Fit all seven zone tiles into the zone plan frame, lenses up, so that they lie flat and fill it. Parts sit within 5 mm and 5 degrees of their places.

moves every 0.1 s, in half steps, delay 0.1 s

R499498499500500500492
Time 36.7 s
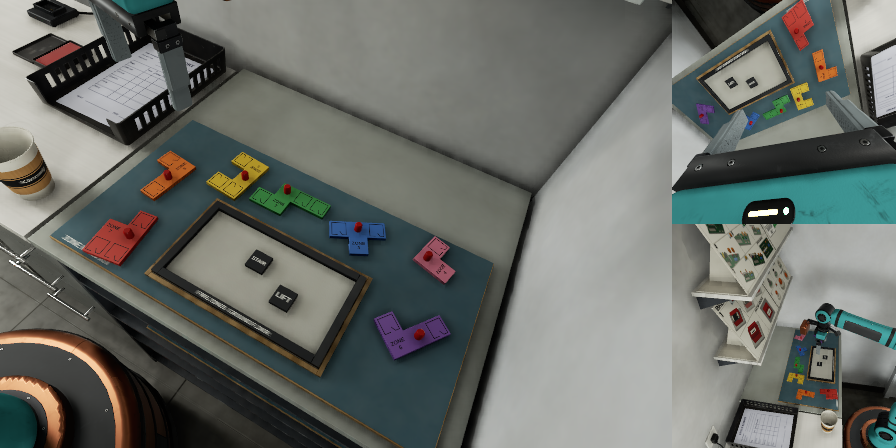C554 R457575346500600500425500566110

R496506501
R493516507500500500474
R485542516500498500500
R477570528500496500476
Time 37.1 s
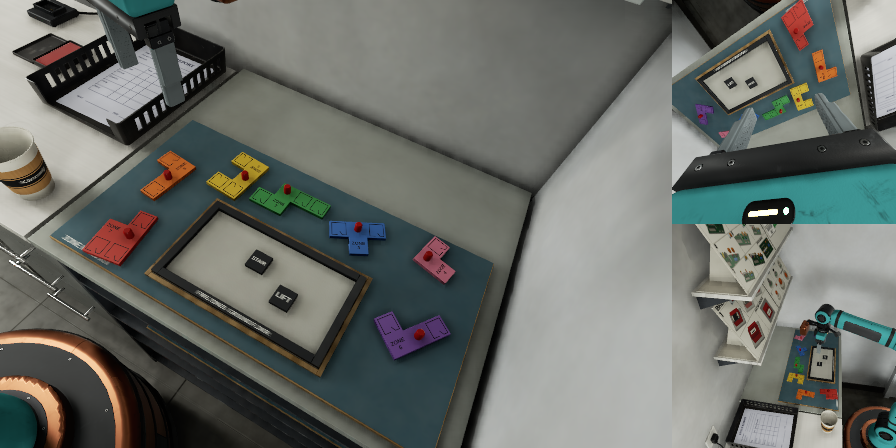C554 R457576347500600500425500566082

R468602542
R458630555500496500477
R453646562500494500500
R449654567502494499492
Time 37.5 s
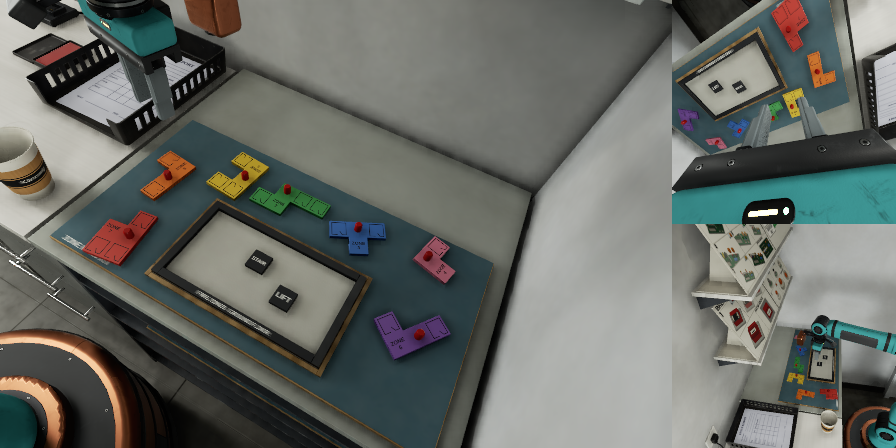C554 R453590352500600500424500565038

R449656567502492499500
R449656567
R451654563501494502500
R453650560501494502500
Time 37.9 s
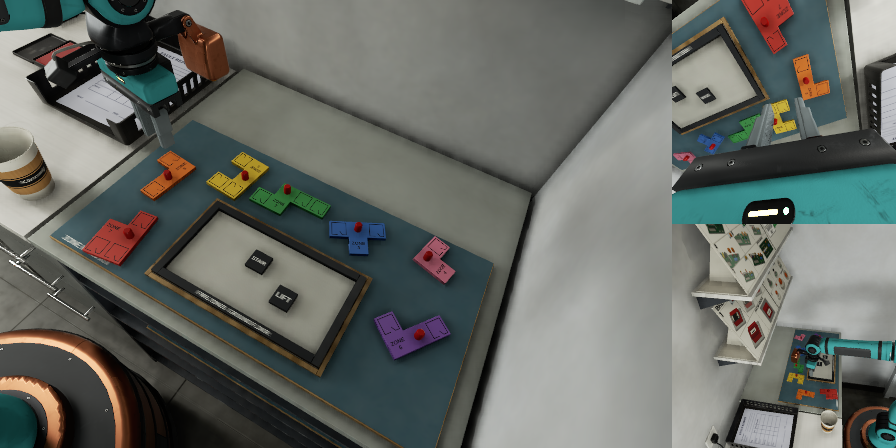C554 R446614363501600499422501562030

R461634551
R469612539
R481580524502498499500
R490546513
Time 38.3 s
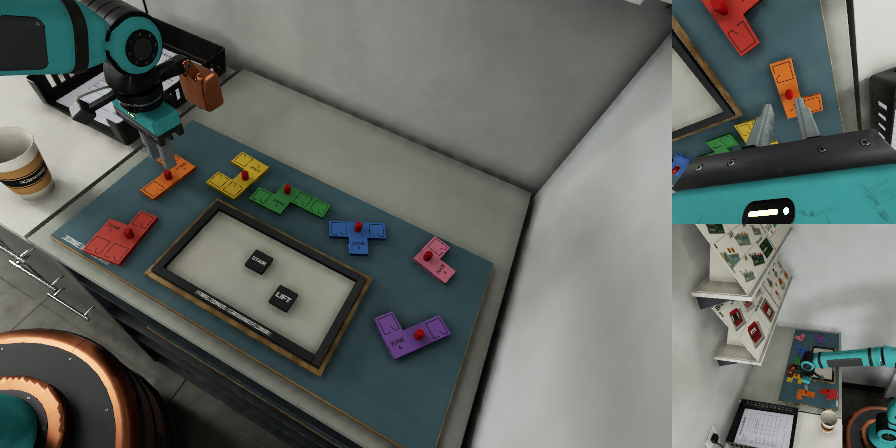C554 R439638372500600499420500560030

R495522504
hold
hold
hold
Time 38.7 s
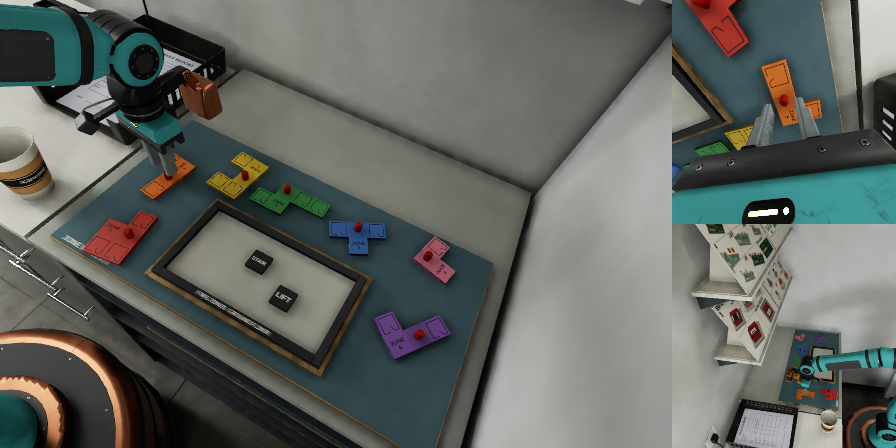C554 R438643373500600500420501559030

hold
hold
hold
R499496498
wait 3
R499500498
R499510498
R500522497
R500532497
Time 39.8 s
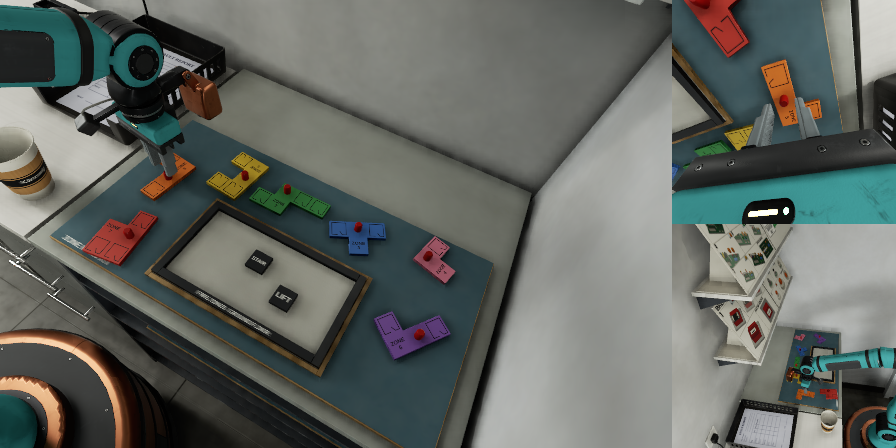C554 R438643373500600500420500559030

R500534497500500500487
R499526498
R499518498
hold
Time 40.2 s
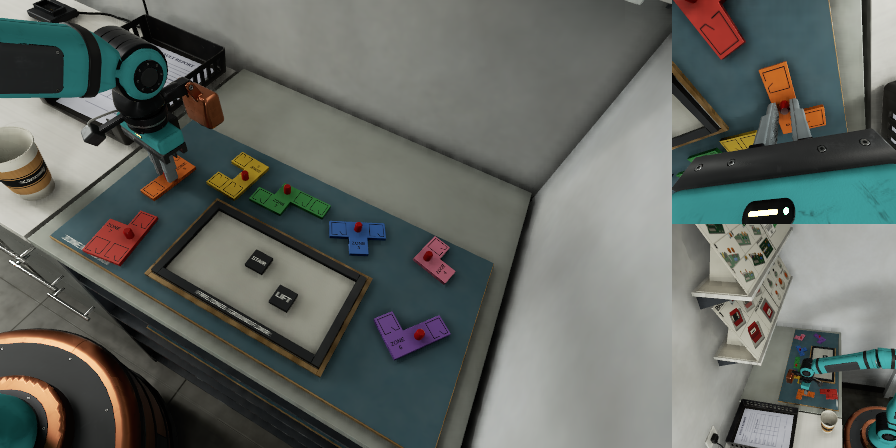C554 R438648373500600500420500559017

hold
hold
R499498498500500500483
hold
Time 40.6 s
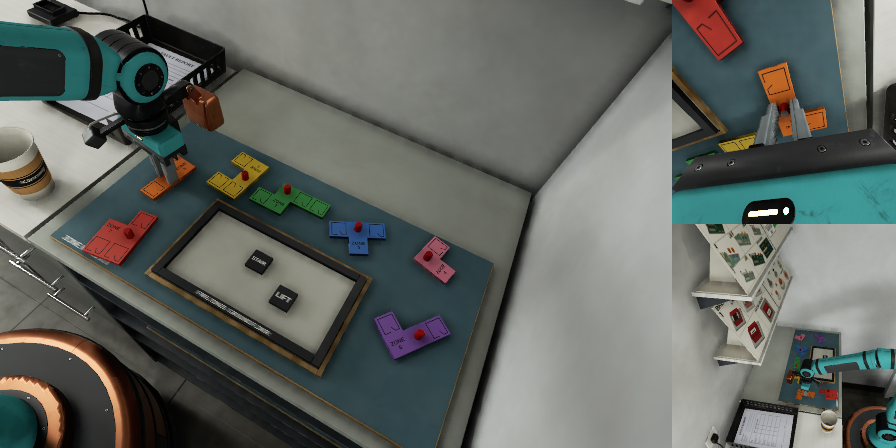C554 R438649373500600500420500559017

hold
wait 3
R499484498
R500468497
R504446492500506500500
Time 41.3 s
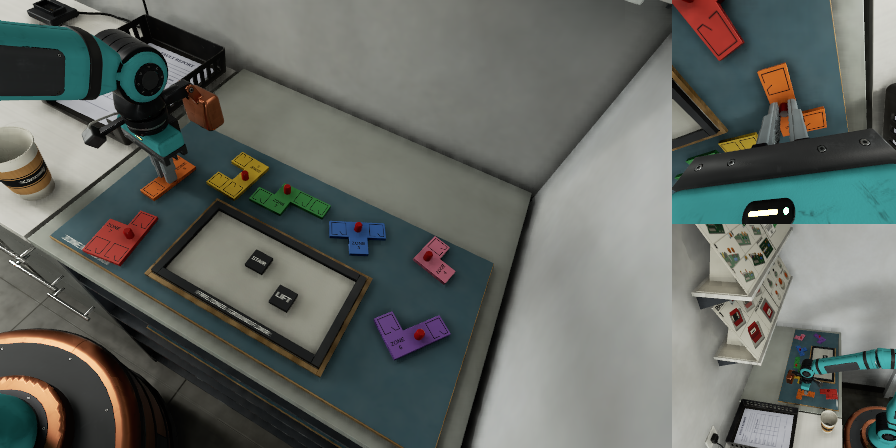C554 R438649373500600500420501559012

R509432481501514502500
R517434460501532502500
R528448435500552500500
R541468408500574500500
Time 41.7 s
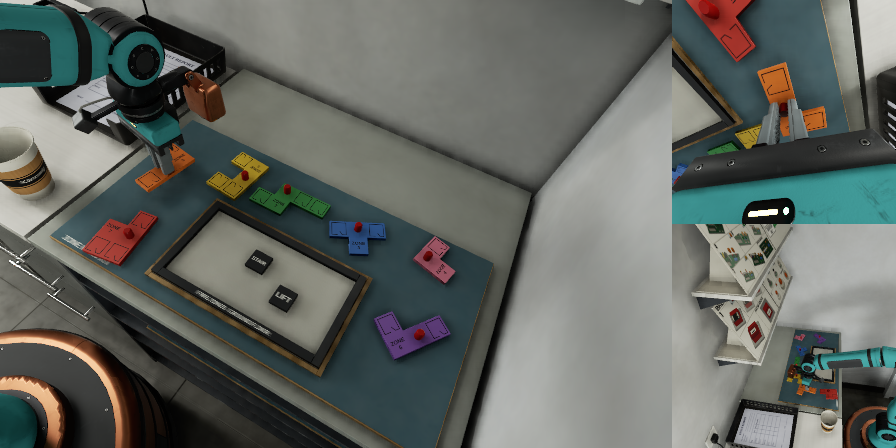C554 R440639370500600500426500567012

R553484388499590499500
R560492373498602499500
R562498366498608499500
R563498364498610499500
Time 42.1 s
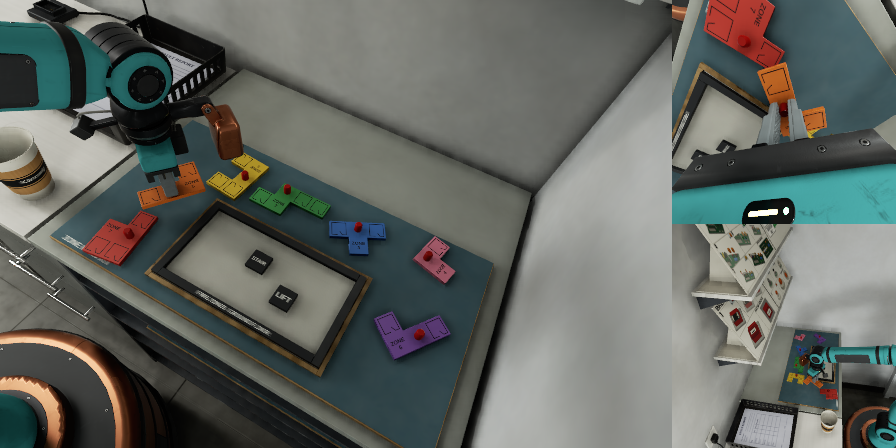C554 R448637353499600501465499594012

R561500364498610499500
R558502371498604498500
R552506383498594498500
R542514406498574498500
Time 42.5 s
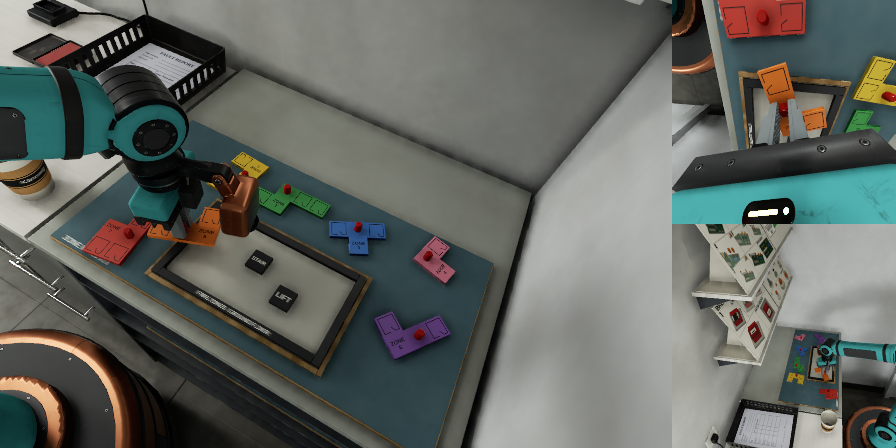C554 R457637333499600501522499597012

R532522430498554499500
R519530457497532499500
R509534478
R502530492
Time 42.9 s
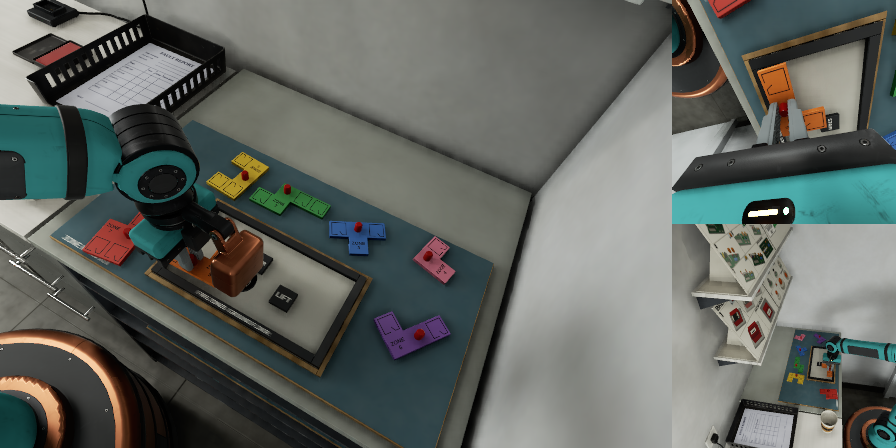C554 R462640322500600501550500587012

R499522498
R500512500
hold
R499502498500502500500
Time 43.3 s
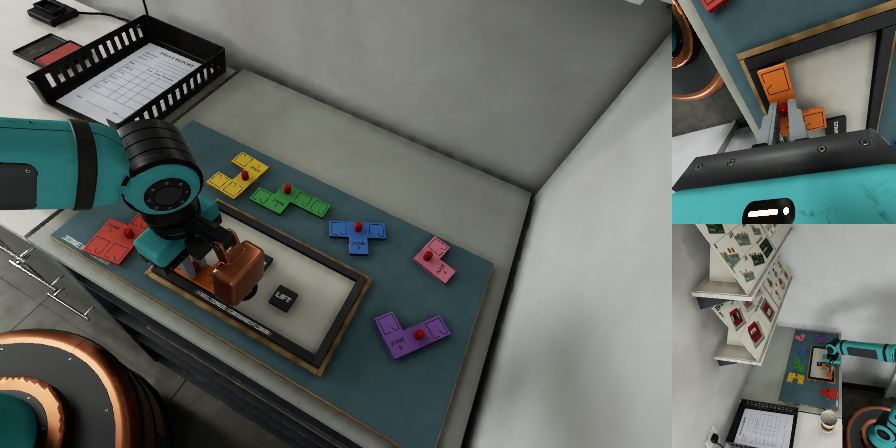C554 R463644322500600500551500586012

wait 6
R497498499
hold
hold
R498496501
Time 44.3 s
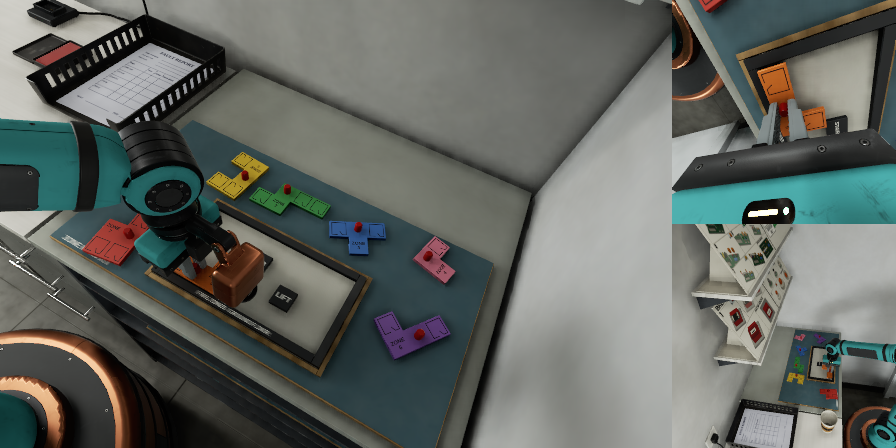C554 R462645322500600500552500586012

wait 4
R497498499
R498498501
R498502501
R498504501
R497508499
R497510499
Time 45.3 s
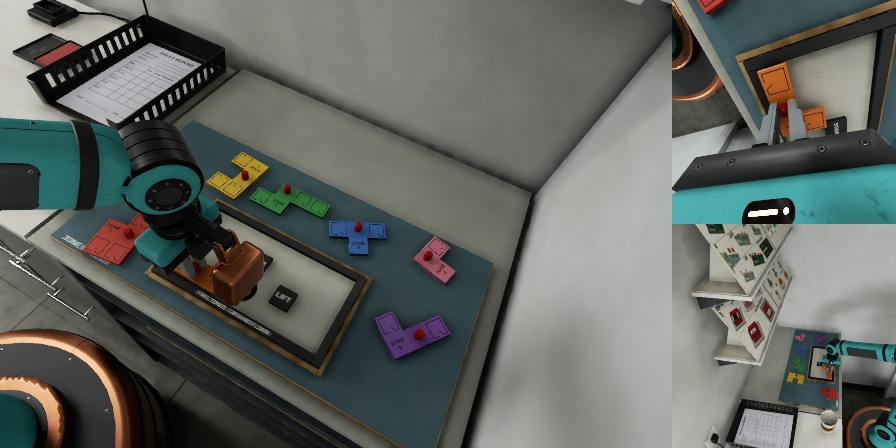C554 R462645322500600500552500586012

R499512498
R499512498
R499510498
hold
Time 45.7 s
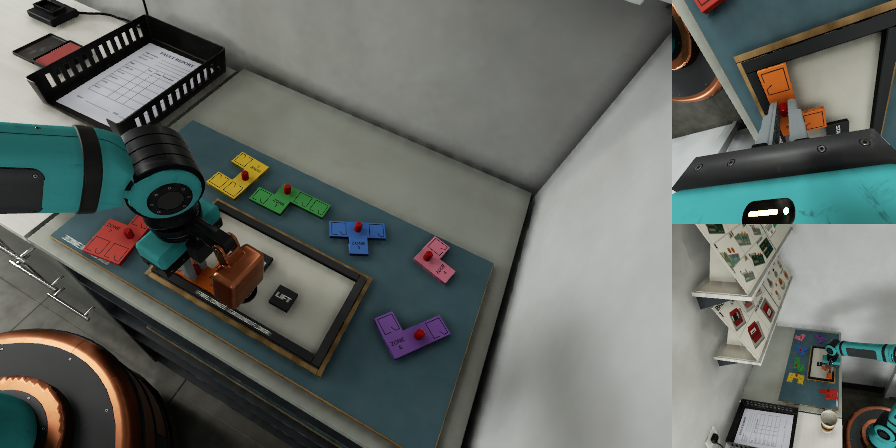C554 R462647322500600500552500586012

hold
hold
R497500499500500500515
R497500499500500500512
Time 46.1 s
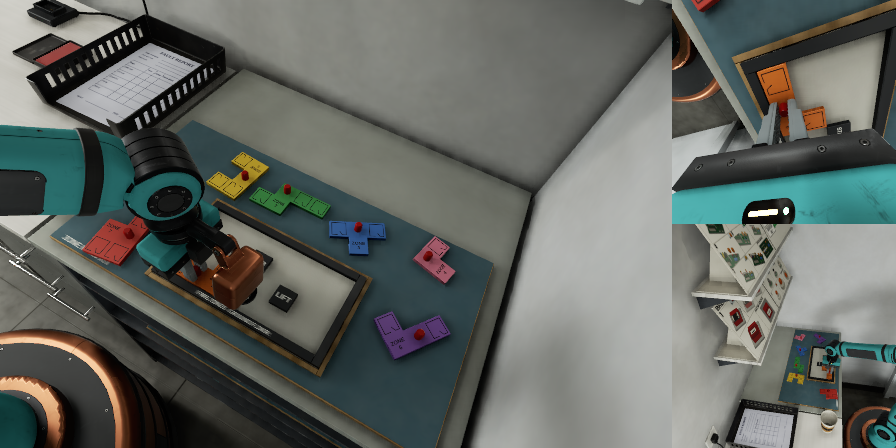C554 R462648322500600500552500586012

hold
hold
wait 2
R499480498
R497464499
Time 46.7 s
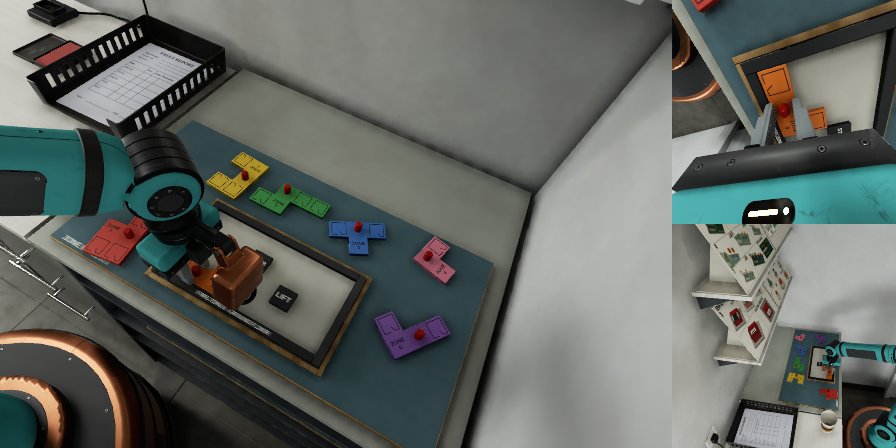C554 R462648322500600500552500586024

R492446502500496500500
R484440508500490500500
R460452519500478500500
R437470532500466500503
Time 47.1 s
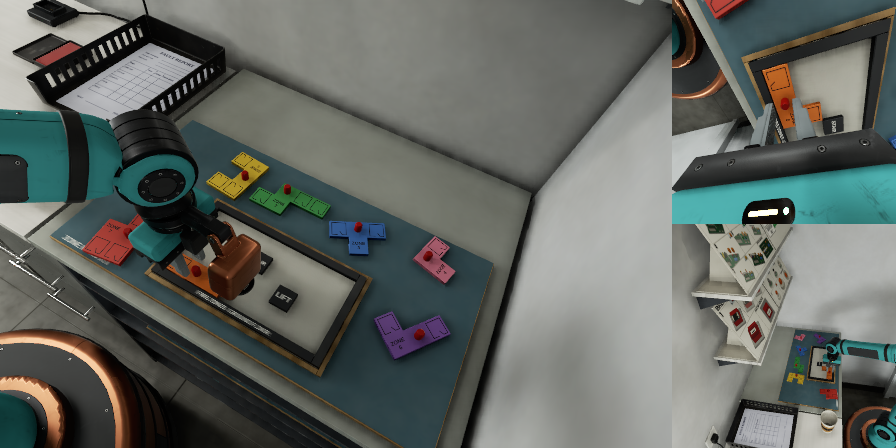C554 R461641323500600500549500587024

R405486547500450500500
R384496559500438500504
R375502564501434502500
R379508561503436501500
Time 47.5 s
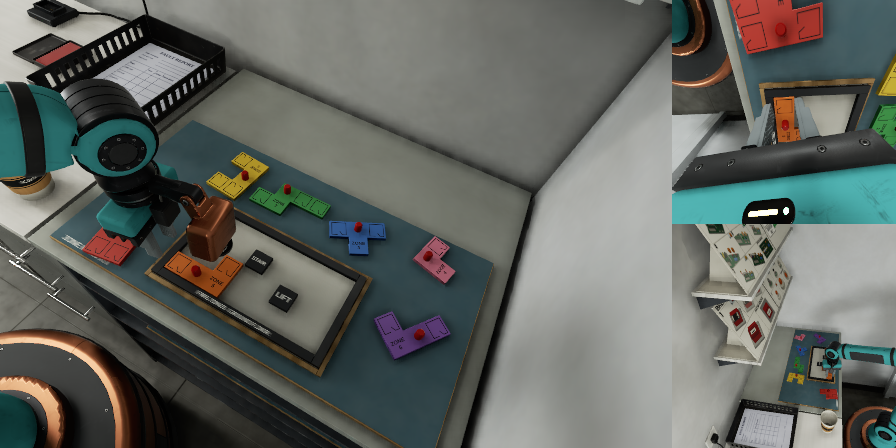C554 R450638329501600499530500596030

R402514549502448502500
R426520535502460502500
R455520522
R476518512502488502500
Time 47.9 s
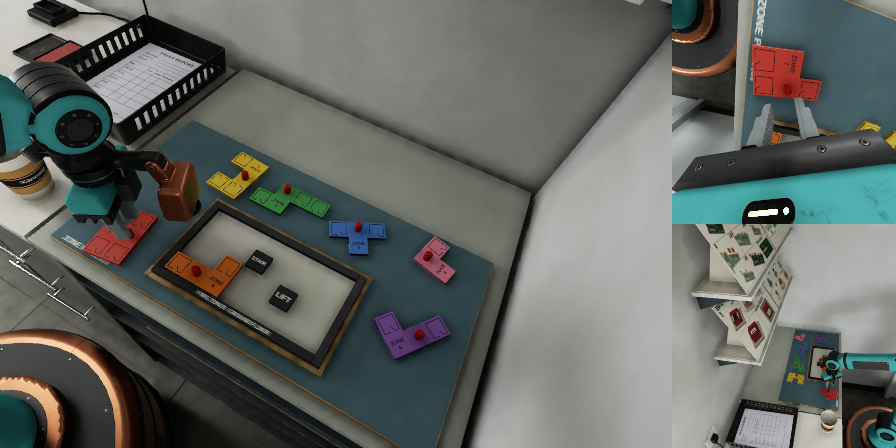C554 R433640337501600500499500600030

hold
hold
R498500498500500500500
hold
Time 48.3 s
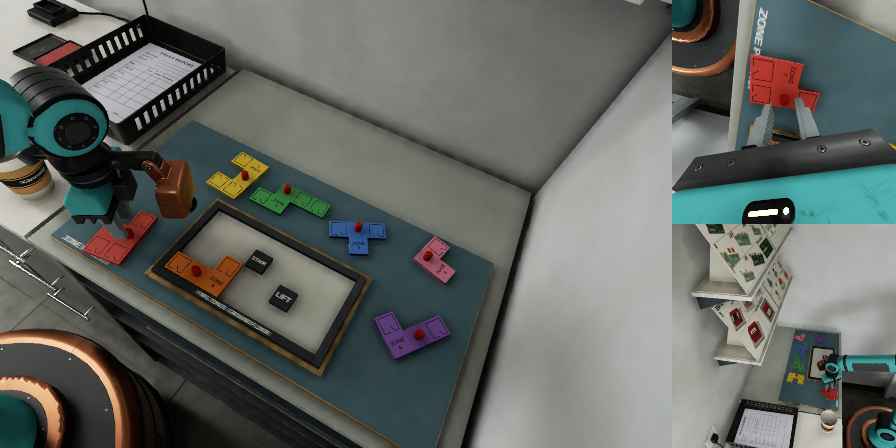C554 R430642339500600500494500600030

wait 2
R498510500
R498522500
R498532500
R498534498500500500488
R498528498
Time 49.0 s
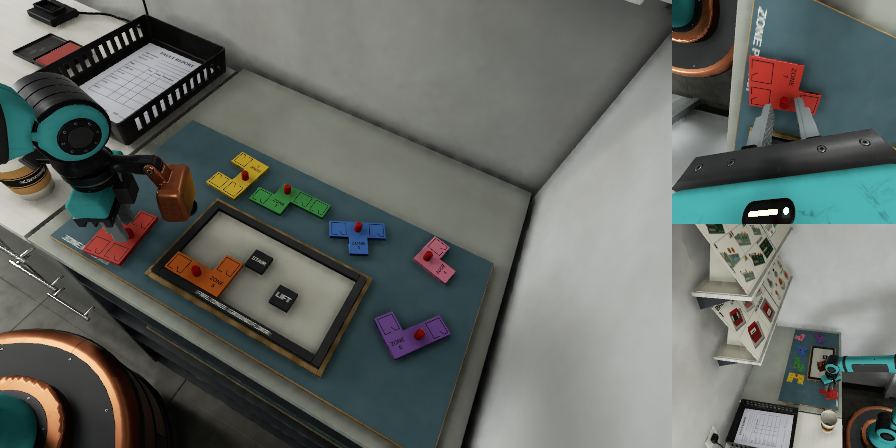C554 R430645339500600500494500600030

R498518498
hold
R500502500
hold
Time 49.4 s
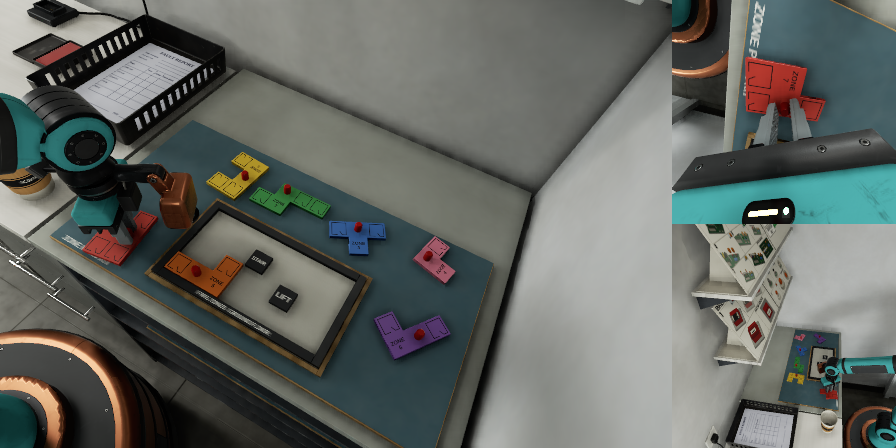C554 R430649339500600500494500600018

R498500500500500500482
hold
R498498498
hold
